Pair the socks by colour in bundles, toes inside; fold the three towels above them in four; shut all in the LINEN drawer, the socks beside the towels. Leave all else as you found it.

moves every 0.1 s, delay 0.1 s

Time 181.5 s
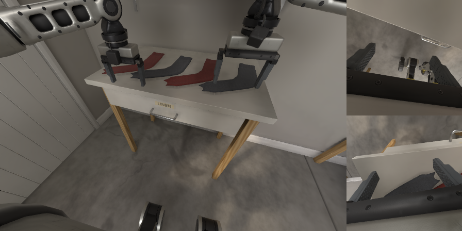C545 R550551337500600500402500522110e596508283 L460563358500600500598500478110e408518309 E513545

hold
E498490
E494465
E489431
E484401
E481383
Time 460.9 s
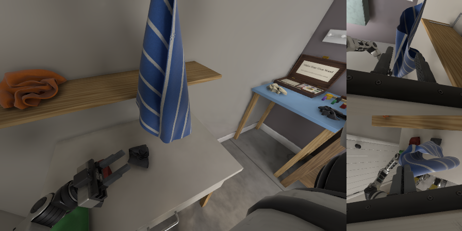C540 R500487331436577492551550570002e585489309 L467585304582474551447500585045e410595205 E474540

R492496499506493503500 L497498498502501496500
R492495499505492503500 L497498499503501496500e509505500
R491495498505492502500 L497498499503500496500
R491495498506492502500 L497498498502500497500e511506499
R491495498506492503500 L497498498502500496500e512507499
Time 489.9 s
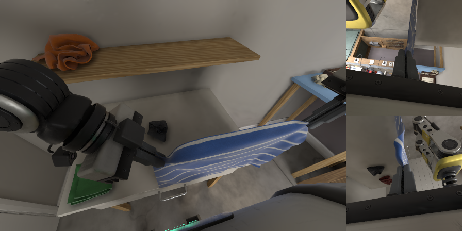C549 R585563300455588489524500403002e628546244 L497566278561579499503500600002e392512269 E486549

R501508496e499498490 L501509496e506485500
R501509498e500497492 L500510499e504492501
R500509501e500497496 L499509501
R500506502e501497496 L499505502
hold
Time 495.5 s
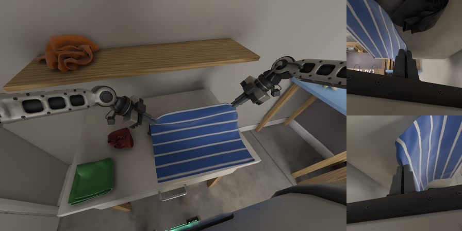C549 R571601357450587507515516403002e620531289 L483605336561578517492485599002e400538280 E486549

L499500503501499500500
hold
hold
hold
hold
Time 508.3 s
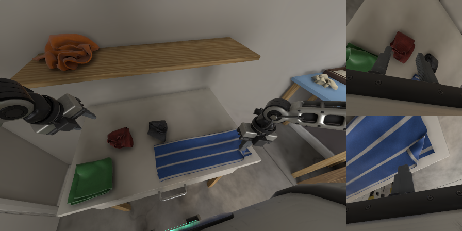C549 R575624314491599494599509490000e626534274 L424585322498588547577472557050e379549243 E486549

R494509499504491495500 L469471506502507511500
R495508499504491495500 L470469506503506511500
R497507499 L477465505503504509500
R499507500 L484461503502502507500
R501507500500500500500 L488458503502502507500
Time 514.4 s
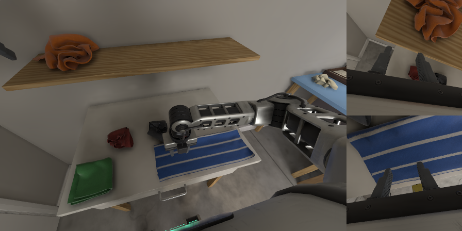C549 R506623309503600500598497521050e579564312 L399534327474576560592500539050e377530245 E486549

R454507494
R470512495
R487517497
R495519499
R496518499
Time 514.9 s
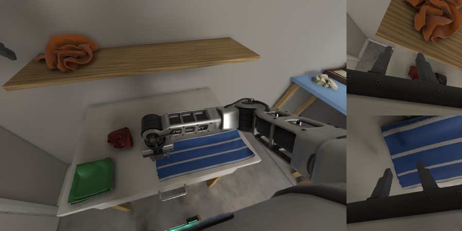C549 R489629307504600500597496523050e559570314 L399534327474576560592500539050e377530245 E486549

R497511499
R499504500500499500500
hold
hold
R500502500
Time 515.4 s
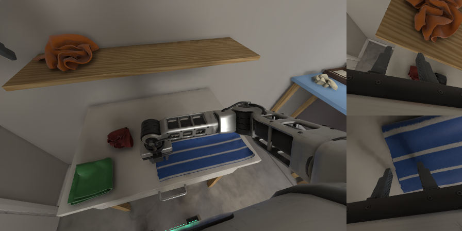C549 R488634307504600500597496524050e558572312 L399534327474576560592500539050e377531245 E486549

R499504501501501500500
R499506501
R499506500
hold
hold
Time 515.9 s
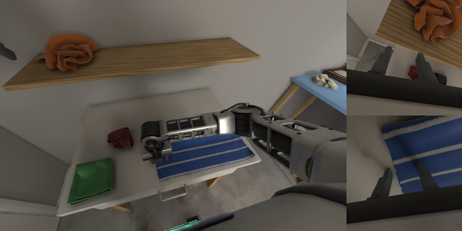C549 R488636307504600501597496523050e557573312 L399534327474576560592500539050e377531245 E486549

R500500500
hold
hold
R500501500
R500503500
R500504500
R500503500
R500504500
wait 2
R501504500500500500493
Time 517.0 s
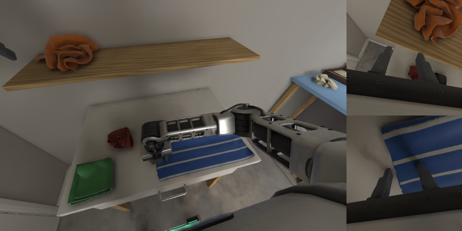C549 R488637307503600501597497523049e557573312 L399534327474576560592500539050e377531245 E486549

R502504500
R503504500500501500493
R503504501
R503504500500500500493
hold
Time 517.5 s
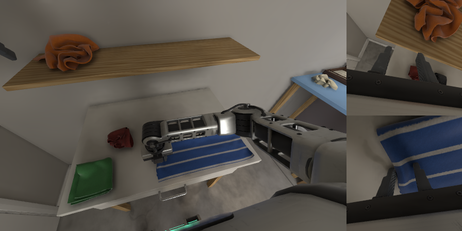C549 R488637307503600501597497523036e558573312 L399534327474576560592500539050e377531245 E486549

R503504500500500500493
hold
R503504500499500500493
R504504500
R503504500500500500494
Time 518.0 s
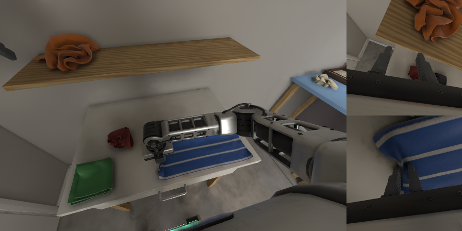C549 R489637307503600501597496523015e559573312 L399534327474576560592500539050e377531245 E486549

R503504500
R504504501500500500496
hold
R503504500500500500497
hold
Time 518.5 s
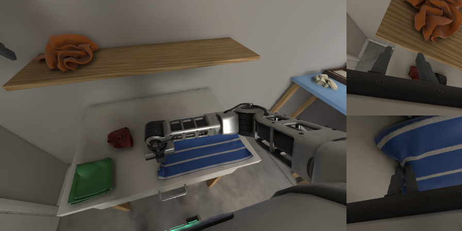C549 R490636308503600501597497523007e560573312 L399534327474576560592500539050e377531245 E486549

hold
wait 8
R508497501500500498500
R513489503
R513483504500500498500
R513481503500500498500
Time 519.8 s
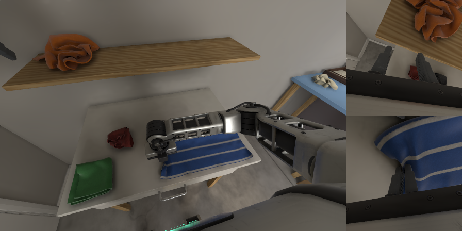C549 R493634308504600502597496523006e562571312 L399534327474576560592500539050e377531245 E486549

R512482503500500498500
R512483503500500498500
R513483503
R514484503499500501500
R515484504499500502500
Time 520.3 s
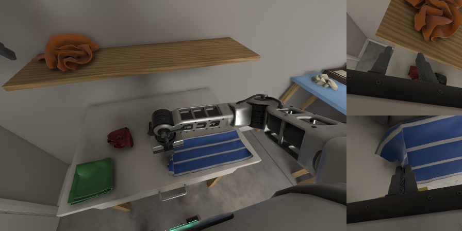C549 R500624310507600502597493523006e568566314 L399534327474576560592500539050e377530245 E486549

R515484504
R515485504499500501500
R515485503499500502500
R515484503
R514484504500500502500
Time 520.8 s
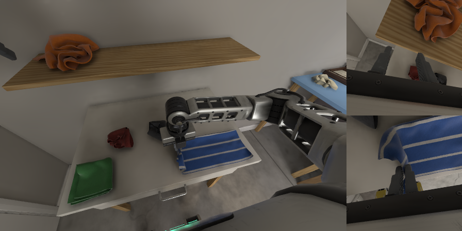C549 R508615312504600500597496523006e578561314 L399534327474576560592500539050e377531245 E486549

R514485504
R515485504499500502500
R517486504499500503500
R518487504499500504500
R519487505499500504500
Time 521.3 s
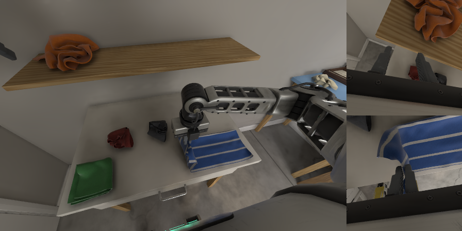C549 R517607314499600500597501524006e589556312 L399534327474576560592500539050e377531245 E486549

R519488505498500504500
R519488505498500504500
R519488504499500504500
R519487504499500504500
R518488505499500505500
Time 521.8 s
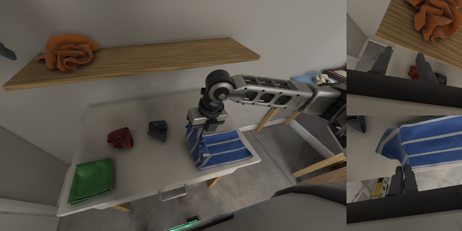C549 R527600316491600497597509523006e603550305 L399534327474576560592500539050e377531245 E486549

R519494505499500505500
R519501504499500505500
R519503505499500505500
R519503505498501505500
R519503505498501506500
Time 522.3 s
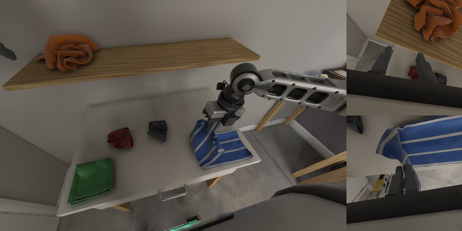C549 R538597319482598496595519523006e615544294 L399534327474576560592500539050e377531245 E486549

R519503504499500506500
R520502504499500505500
R518502504499500505500
R511502503
R503501501499500501500
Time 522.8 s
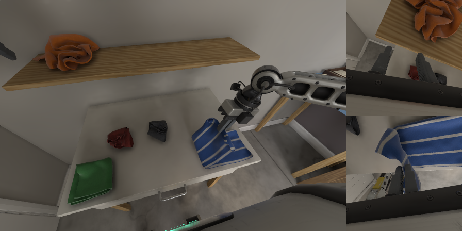C549 R548599321472596493593529522005e622539283 L399534327474576560592500539050e377531245 E486549

hold
hold
hold
hold
hold
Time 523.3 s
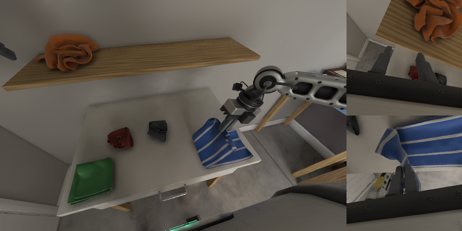C549 R549599322471595492593530522005e622538283 L399534327474576560592500539050e377531245 E486549

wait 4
R506505501500500503500
R511509502499500505500
R513511503499500506500
R513511503499500505500
R513510503499500505500
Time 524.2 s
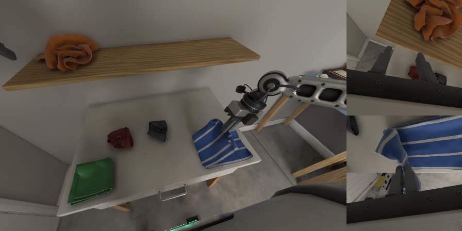C549 R553602322465593492591536521005e624537279 L399534327474576560592500539050e377531245 E486549

R513510503499500506500
R513511503499499506500
R513511503499499505500
R513510503499500505500
R513510502499500505500
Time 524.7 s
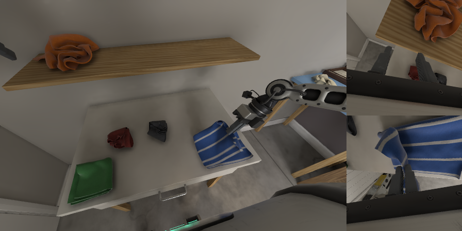C549 R560608324456589489586546521005e626535276 L399534327474576560592500539050e377531245 E486549

R512512502499500505500
R511514502498500506500
R510514503498500506500
R511514503499500505500
R511514502499500505500
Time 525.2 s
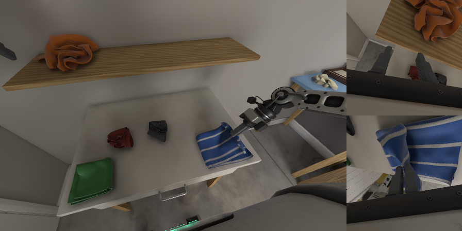C549 R567615326446583487581555520005e626536276 L399534327474576560592500539050e377531245 E486549

R511514502499500506500
R511514503499500506500
R510514502498500505500
R508513501498500504500
R507513501499500504500
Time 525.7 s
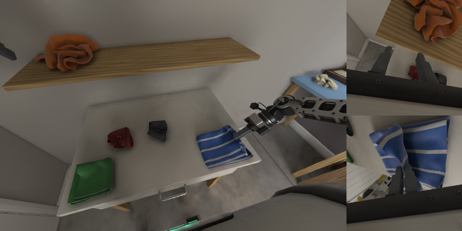C549 R573623327438577485575564519005e624540278 L399534327474576560592500539050e377531245 E486549

R506513501499500504500
R506513501499500503500
R506513501499500503500
R505512501499500503500
R503508501500500502500
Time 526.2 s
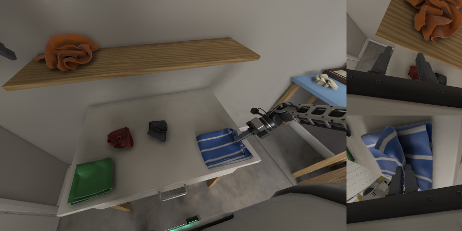C549 R576630328433572483570569517005e622546281 L399534327474576560592500539050e377531245 E486549

hold
hold
hold
hold
R500500500500500500516
hold
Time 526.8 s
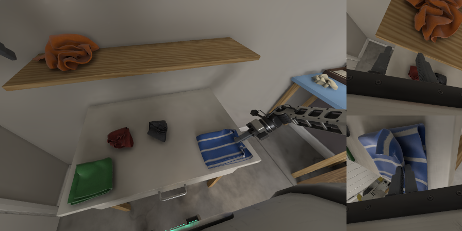C549 R577632328432571483569570517005e621548281 L399534327474576560592500539050e377531245 E486549

hold
hold
hold
hold
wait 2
R505498501
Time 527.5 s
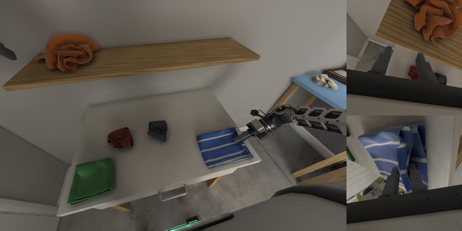C549 R577632328432571483569570517021e621548281 L399534327474576560592500539050e377531245 E486549

R510496502
R511495503500501500500
R510496502
R511496502
R511496503499500500500
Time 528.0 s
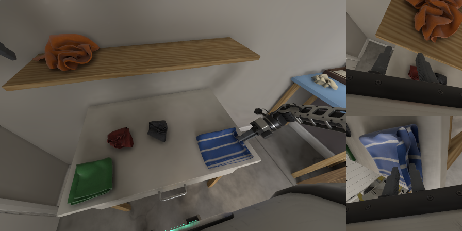C549 R582630329431571484569570517021e622547281 L399534327474576560592500539050e377531245 E486549

R510496503
R510495502
R512488503
R513481503
R514478503
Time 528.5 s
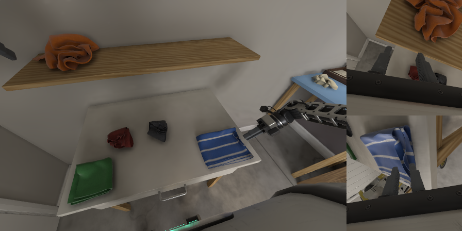C549 R588626330431571483569571516021e622546281 L399534327474576560592500539050e377531245 E486549

R513479503
R508487502
hold
hold
hold
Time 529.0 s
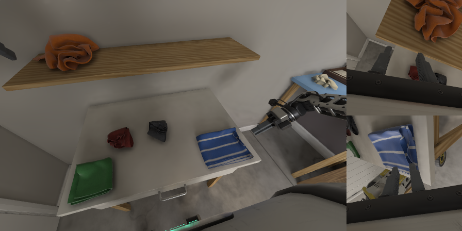C549 R593618331431571483569571516021e624542279 L399534327474576560592500539050e377531245 E486549

hold
L507506510503500501489
L514511520506500503500
L516513523507499503500
L516512522507499503500
L516513522507500503500
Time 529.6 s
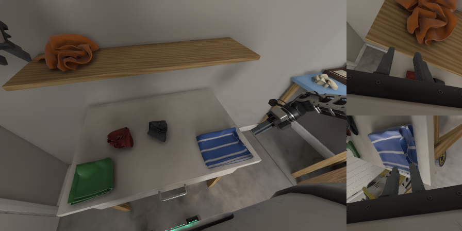C549 R593618331431571483569571516021e623542279 L403538334472571565592500540039e378533250 E486549

L516513522508500503500
L516513522508500503500
L516513522507500503500
L516512522507500503500
L515512520507500503500
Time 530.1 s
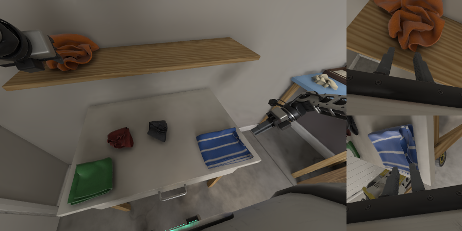C549 R593618331431571483569571516021e624542279 L412545347467559574591500540039e383539258 E486549

L509507512504500502500
L503502504
hold
hold
hold
L496501500504505501478
